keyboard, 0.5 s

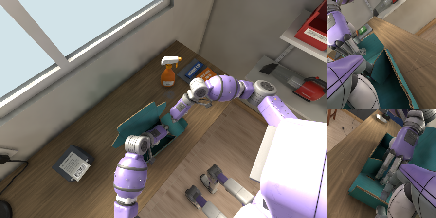R 86 738 264, 0 100 0, -81 0 -59, 0, tips 17 32 108, 20 46 106, 6 43 68, -10 40 60. L -7 762 166, 1 100 2, -72 2 -70, 96, tips 15 10 123, 21 -96 126, 4 -107 125, -12 -107 122. Base. Camera 1577, 1 92 40, 100 -1 0

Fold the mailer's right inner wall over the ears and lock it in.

R> r1 index 0 -1 -1 middle 0 1 -4 ring 0 1 -3 L> x3 index 1 1 0
